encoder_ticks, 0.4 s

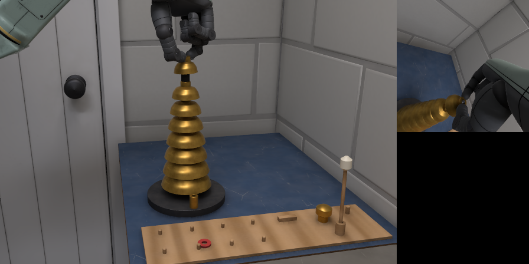R joints 10 12 119 22 -95 -45, 600 -10 276, 18 -14 -97, 76 64 5, 4, tips 23 39 128, 24 70 130, 8 54 76, -13 52 68. Torso joints 837. Base. Camera 411 -748 400, 26 91 -32, 96 -27 0
2165,2184,3407,2303,968,1536,4,23,39,128,24,70,130,8,54,76,-13,52,68,837,0,0,2048

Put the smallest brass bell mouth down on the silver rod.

2163,2183,3402,2301,975,1534,0,23,48,123,25,61,125,8,53,77,-13,52,68,837,0,0,2048
